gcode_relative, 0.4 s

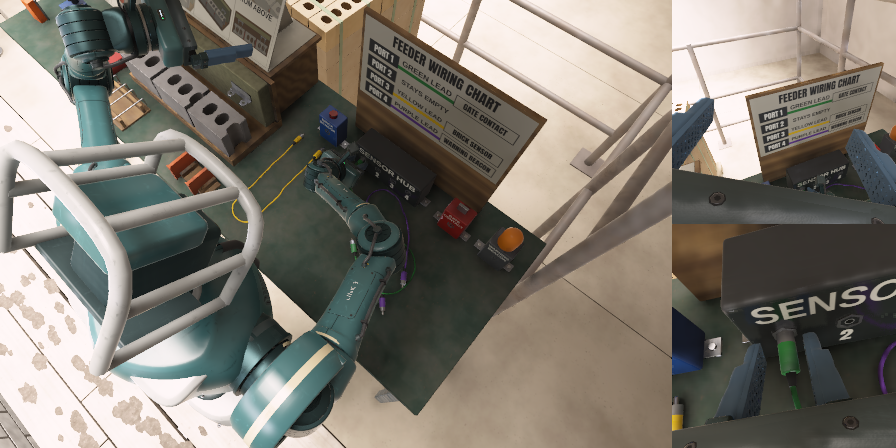R 590 102 60, 78 2 -62, 1 -100 -1, 32. L 388 228 593, 91 -35 -23, -40 -87 -27, 110. Base. Camera 76 -274 1071, 30 27 -92, 67 -74 0

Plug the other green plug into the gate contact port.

T1 G91 G1 X-2.1 Y-0.3 Z2.8 A0.0 B0.0 C0.0 S37.6
